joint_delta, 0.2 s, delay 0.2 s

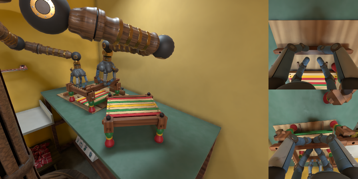R joints 43 78 -98 121 75 -80 -41, 563 -63 189, 3 17 -99, -50 86 13, 24, tips 0 -23 176, 20 -6 175, -3 21 176, -21 7 175. L joints 57 75 -107 102 71 -78 -96, 643 305 68, 0 0 -100, 82 57 0, 47, tips 0 34 179, 34 0 179, 0 -33 179, -34 0 179. Torso joints 386. Base. Camera -201 -662 517, 85 39 -37, 43 -90 3

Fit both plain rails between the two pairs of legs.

R502495494498493504497485t497525483i470525478m523468475r530473477 L500493494493493506497501t500500500i500500500m500500500r500500500 B500500500
